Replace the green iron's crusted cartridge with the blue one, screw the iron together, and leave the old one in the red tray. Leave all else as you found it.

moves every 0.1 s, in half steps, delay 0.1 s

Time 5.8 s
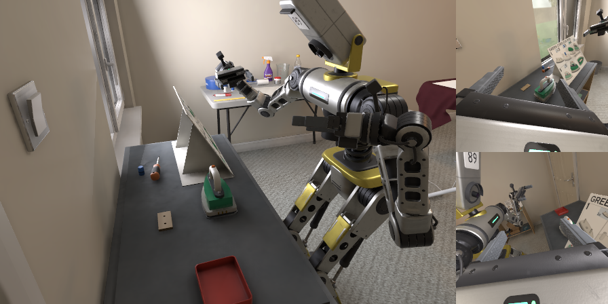C526 R506561533523507403404517478110e544607600 L538558410413507549547542578110e605623393

R500462500e500462500 L500462500e500462502
R500466500e502464498 L500466500e501466506
R500478500e507472497 L500478500e503474517
L500492500
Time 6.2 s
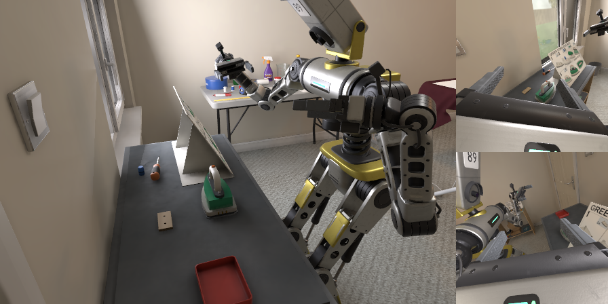C526 R506554533523507403404517478110e545599600 L538551410413507549547542578110e605616395

hold
hold
hold
R500498500
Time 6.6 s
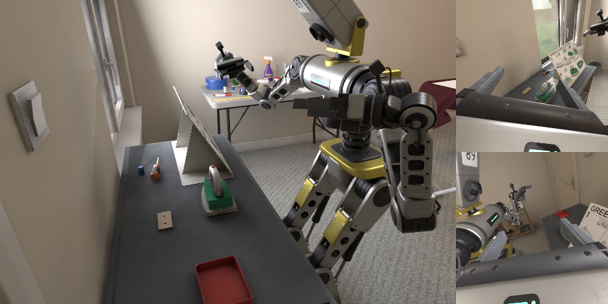C526 R506554533523507403404517478110e545599600 L538551410413507549547542578110e605616395

hold
B500500495
B499500487
B498500477
B498500469
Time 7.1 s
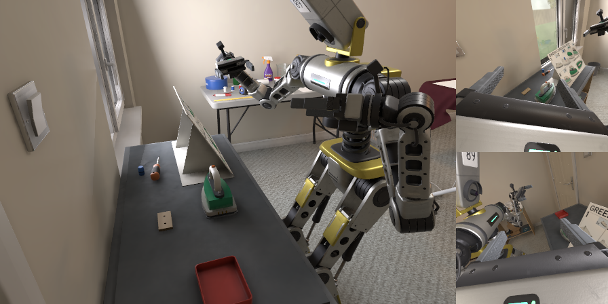C526 R507554535521507402403517481110e549599602 L535551412414507551549542576110e602616395

B497500461
R500500502 L498500502 B497500454
B496500446
B496500440
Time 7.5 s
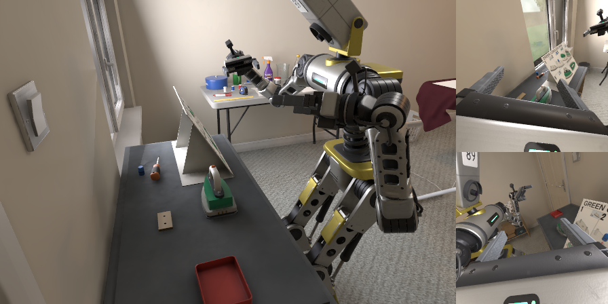C526 R515554547508507401402517493110e566599607 L527551421422507562558542569110e589616396

B496501434
R502500500 B495501430
B495500426
B495500423
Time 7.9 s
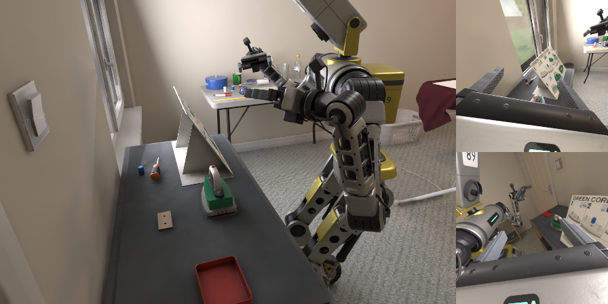C526 R529554563487507401402517514110e593599612 L515551437436507576571542556110e570616400

B494500420
L500500500 B494500419
B494501420
B495501421
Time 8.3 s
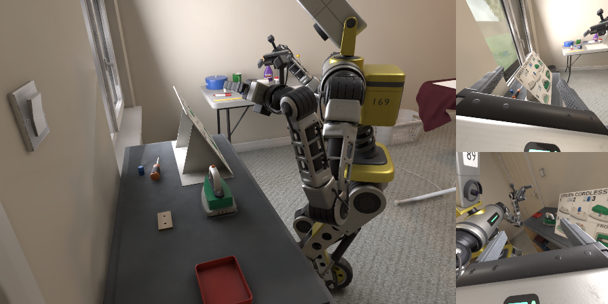C526 R551554578463507407409517537110e624599609 L506551460457507590583542537110e551616410

B495500422
B495500425
B495500429
B495501434
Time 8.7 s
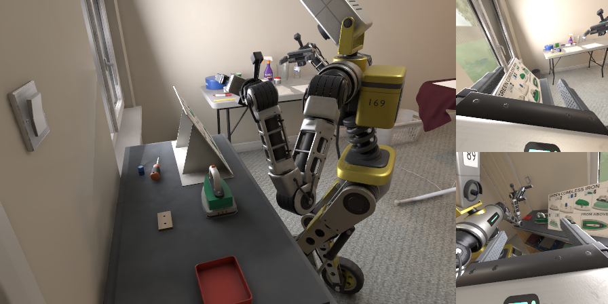C526 R574554587443507418420517558110e652599600 L503551483479507597589542516110e534616423

L499500498 B496501439
B496500445
B497500452
B497500460
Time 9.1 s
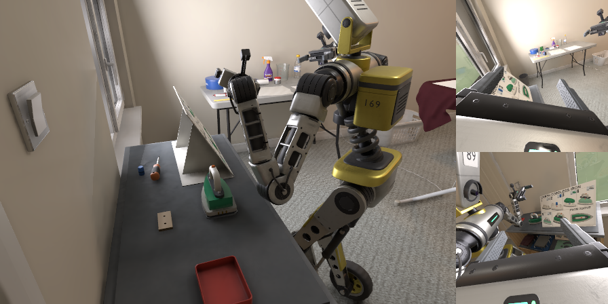C526 R593554590429507430432517571110e671599590 L504551500497507600591542500110e525616435

R497500500 B498500468
L500500497 B498500477
B499500485
R498500499
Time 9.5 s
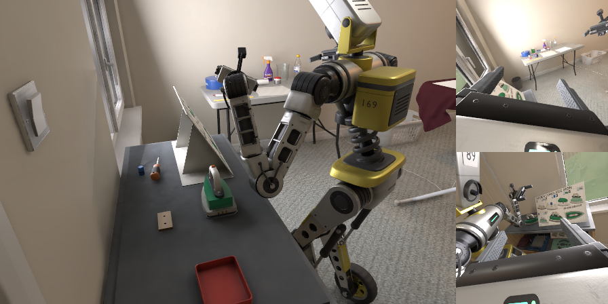C526 R602554590423507437438517577110e679599584 L505551508506507600590542492110e521616441

hold
hold
hold
hold
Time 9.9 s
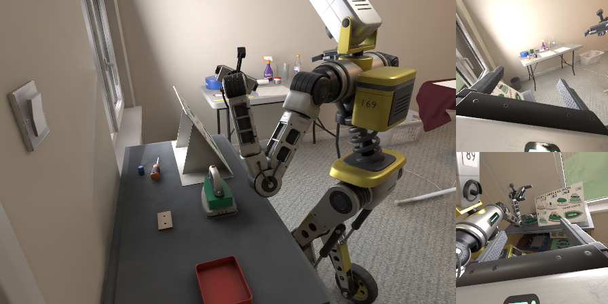C526 R602554590423507437439517577110e679599584 L505551509506507600590542492110e521616441

E501500
E514499
E539497
E571495
E603493
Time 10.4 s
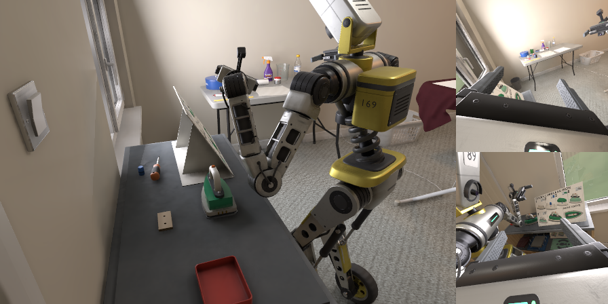C526 R602554590423507437439517577110e679599584 L505551509506507600590542492110e521616441

E628491
E644490
E648490
E641491
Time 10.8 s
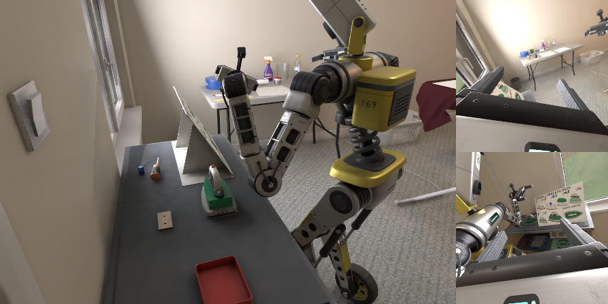C526 R602554590423507437439517577110e679599584 L505551509506507600590542492110e521616441

E622492
E593493
E558496
hold
